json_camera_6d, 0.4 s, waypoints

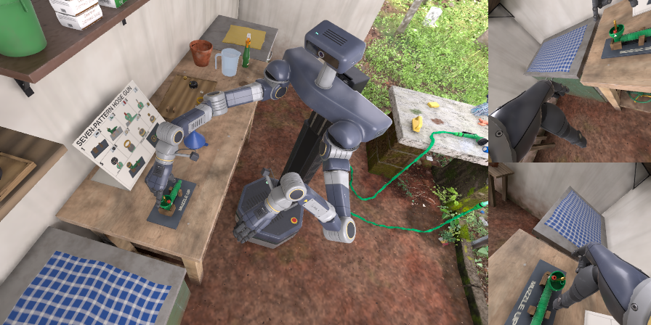R -294 113 889, -11 59 80, -34 74 -59, 70, tips 15 -12 123, 15 105 124, 7 43 74, -10 41 66, -22 39 60. L 21 224 849, -11 59 80, 86 -35 37, 96, tips 15 12 123, 21 -106 124, 4 -106 125, -13 -107 122, -28 -104 102. Base. Camera 982, 11 -59 -80
{"right": {"position": [-0.294, 0.113, 0.889], "rotation": [0.935, 0.336, -0.114, -0.337, 0.737, -0.587], "gripper": 0.070, "thumb": [0.015, -0.012, 0.123], "index": [0.015, 0.105, 0.124], "middle": [0.007, 0.043, 0.074], "ring": [-0.010, 0.041, 0.066], "little": [-0.022, 0.039, 0.060]}, "left": {"position": [0.021, 0.224, 0.849], "rotation": [-0.500, -0.730, 0.465, 0.859, -0.350, 0.374], "gripper": 0.096, "thumb": [0.015, 0.012, 0.123], "index": [0.021, -0.106, 0.124], "middle": [0.004, -0.106, 0.125], "ring": [-0.013, -0.107, 0.122], "little": [-0.028, -0.104, 0.102]}, "base": [0.000, 0.000, 0.000]}

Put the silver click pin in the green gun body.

{"right": {"position": [-0.293, 0.083, 0.909], "rotation": [0.935, 0.336, -0.114, -0.337, 0.737, -0.587], "gripper": 0.051, "thumb": [0.015, 0.004, 0.123], "index": [0.015, 0.093, 0.125], "middle": [0.007, 0.043, 0.073], "ring": [-0.010, 0.041, 0.066], "little": [-0.021, 0.039, 0.060]}, "left": {"position": [0.021, 0.224, 0.849], "rotation": [-0.501, -0.730, 0.465, 0.859, -0.350, 0.375], "gripper": 0.096, "thumb": [0.015, 0.012, 0.123], "index": [0.021, -0.106, 0.124], "middle": [0.004, -0.106, 0.125], "ring": [-0.013, -0.107, 0.122], "little": [-0.028, -0.104, 0.102]}, "base": [0.000, 0.000, 0.000]}
